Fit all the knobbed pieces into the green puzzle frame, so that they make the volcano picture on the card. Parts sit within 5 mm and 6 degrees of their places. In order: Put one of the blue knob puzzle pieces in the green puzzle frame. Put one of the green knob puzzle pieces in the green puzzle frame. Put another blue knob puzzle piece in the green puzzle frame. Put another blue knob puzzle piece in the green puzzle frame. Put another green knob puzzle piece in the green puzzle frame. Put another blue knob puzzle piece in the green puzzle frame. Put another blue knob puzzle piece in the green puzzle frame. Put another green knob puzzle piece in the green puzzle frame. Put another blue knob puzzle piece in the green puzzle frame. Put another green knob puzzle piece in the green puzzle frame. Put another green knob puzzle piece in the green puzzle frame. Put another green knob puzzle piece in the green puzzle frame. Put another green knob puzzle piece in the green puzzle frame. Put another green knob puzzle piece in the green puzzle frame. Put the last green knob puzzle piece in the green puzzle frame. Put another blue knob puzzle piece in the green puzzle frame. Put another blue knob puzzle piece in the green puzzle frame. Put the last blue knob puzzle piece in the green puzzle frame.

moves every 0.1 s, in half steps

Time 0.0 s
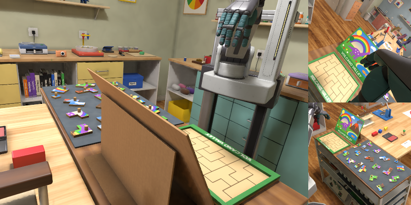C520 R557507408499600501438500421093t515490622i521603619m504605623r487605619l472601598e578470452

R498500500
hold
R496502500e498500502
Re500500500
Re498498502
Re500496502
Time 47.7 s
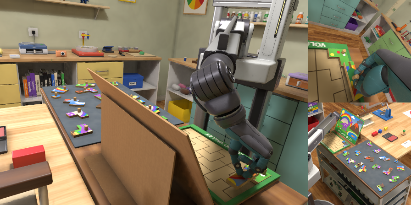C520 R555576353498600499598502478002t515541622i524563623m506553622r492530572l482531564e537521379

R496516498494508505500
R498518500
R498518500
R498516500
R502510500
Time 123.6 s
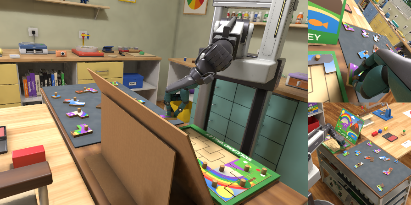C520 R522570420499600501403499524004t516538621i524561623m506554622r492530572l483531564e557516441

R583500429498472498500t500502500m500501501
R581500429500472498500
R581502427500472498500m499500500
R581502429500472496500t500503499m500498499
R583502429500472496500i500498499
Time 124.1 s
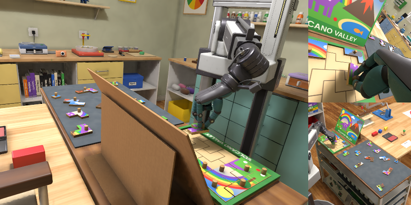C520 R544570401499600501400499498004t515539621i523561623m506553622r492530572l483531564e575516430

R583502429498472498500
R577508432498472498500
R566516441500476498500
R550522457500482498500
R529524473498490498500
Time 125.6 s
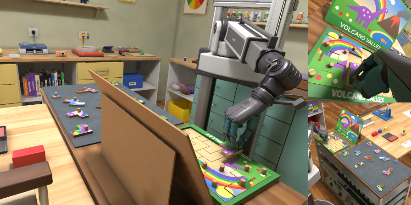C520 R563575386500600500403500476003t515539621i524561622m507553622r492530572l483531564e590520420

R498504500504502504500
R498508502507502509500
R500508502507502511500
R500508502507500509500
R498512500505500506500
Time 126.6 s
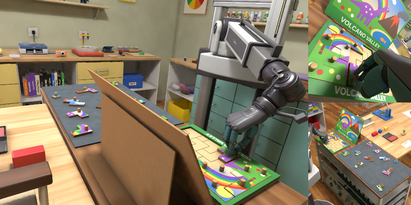C520 R563581386492599507403494477003t516539621i524562623m507553622r492530572l483531564e594527417

R506504499
R500504500
hold
Rm500501500
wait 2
Rt500502500i500499500r500500499
Rt500499500i500499500m500499500r500500499
Ri500501500m501500500r499500500
Rm500501500r499500500
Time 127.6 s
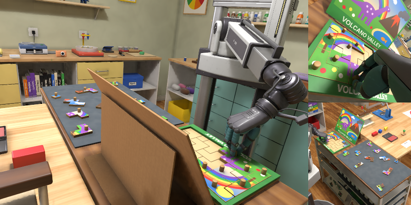C520 R564582386492599506403494477004t516538621i524562623m507553622r492530572l483531564e594527417

Rt500499500i500502500m500502500r500500499
Rt500498500m500502500r500500499
Rt500494500i500505500m500506500r501500500l500500501
Rt500489500i500507500m500511501r500501503l500500502
Rm500510501l500500504
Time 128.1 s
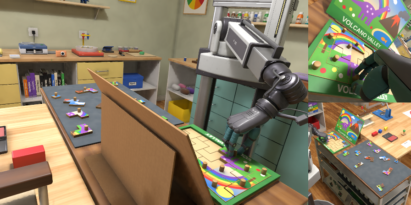C520 R564582386492599506403494477020t515530621i524569623m507562622r492530574l482531565e594528417

Rt500495501i500502500m500507501r499501503
Rt500499501r499501503
Ri500498500l500501502
R498492500i500498500l500501502
R498476500r500500501l500501502
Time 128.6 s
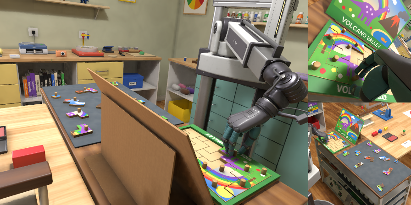C520 R564581386492599506403494477025t515528622i524568623m507567623r491532578l482532569e594527417

R484460506500502500500l500501502
R461452514500508500500
R436460525500514498500
R415472531498518498500
R401484536498522498500
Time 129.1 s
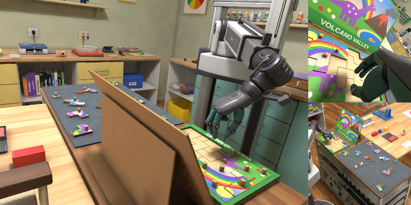C520 R552571391494600506401495486024t515528622i524568623m507567623r491532578l482532570e585518420

R397494539498522500500
R398500541500522500500
R398500541500522500500
R397500539498522500500
R397500539498522500500
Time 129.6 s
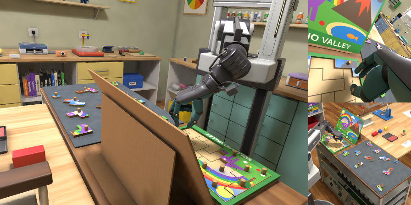C520 R523570403496600505400496508024t515528622i524568623m507567623r491532578l482532570e562517425

R397500539498522500500
R397500539500522500500
R398502541500522500500
R398502541498522500500
R399500539498522500500
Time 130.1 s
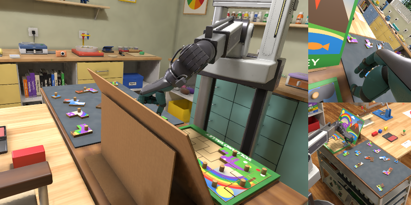C520 R496570414499600504404498528024t515528622i524568623m507567623r491532578l482532570e539517429

R399500539498522500500
R397500539498522500500
R397500539498522502500
R399500539500522502500
R399500539500522500500
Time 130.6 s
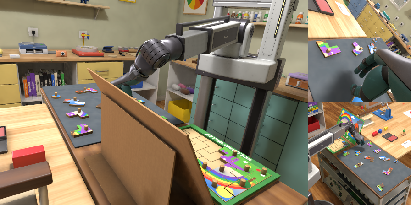C520 R469570425500600503412499547024t515528622i524568623m507567623r491532578l482532570e514517432

R397500539498522500500
R399500539498522502500
R399502539498522502500
R399504539498522500500
R407510538498520500500
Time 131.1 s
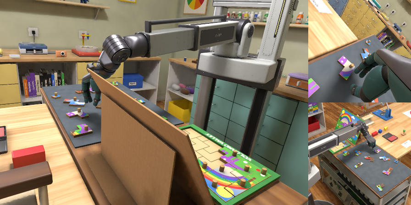C520 R443571436501600501423500564024t515528622i524568623m507567623r491532578l482532570e487517436

R421516532498516502500
R440522522498512502500
R463524514500508502500
R483518506
hold
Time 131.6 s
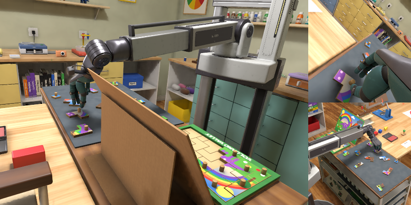C520 R431576440500600500429500570024t515528622i524568623m507567623r491532578l482532570e474522438

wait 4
R502502500
hold
hold
hold
R500506498
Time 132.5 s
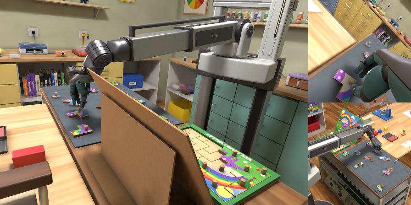C520 R432576440500600500429500570024t515528622i524568623m507567623r491532578l482532570e474522438

R500514498
R500522498
R500524500
R500518500
R498510500
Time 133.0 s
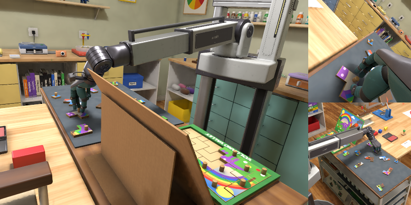C520 R432581440500600500429500570024t515528622i524568623m507567623r491532578l482532570e474527438

hold
R500502500
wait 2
Rt500502500i500499500m500498500
R498500500t500506500i500496500m500495500
Rm500495500
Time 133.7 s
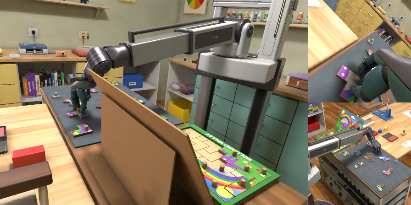C520 R432582440500600500429500570020t515530622i524566623m507565623r491532578l482532570e474527438

Rt500505500i500496500m500495500
Rt500505500i500496500m500495500
Ri500496499m500495500
Rt499504500i500496499m500495500
Rt499505500m499494500
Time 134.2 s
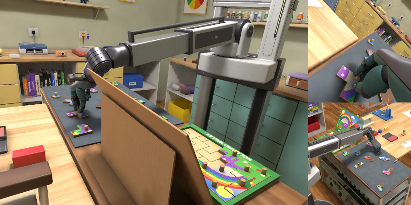C520 R432582440500600500429500570007t515536623i524559622m507557623r491532578l482532570e474527438

Rt500500499i499500500m499500499
Ri500502500
Rt501506498i499502501m500497499r500499498l501500499
Rr500499496l501500497
R498498498l501499497
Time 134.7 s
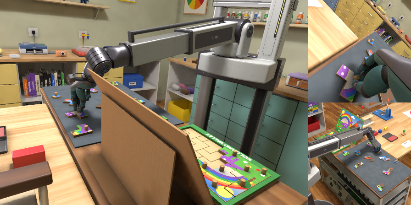C520 R432582440500600500429500570004t516540622i524562623m506554623r491531577l482532569e474527438

R498482498t500503499r500499496l501499497
R502464498i500496499r500499496l501500498
R513452493500492500500r500499496l501500498
R527450485500480500500
R540462480500470500500
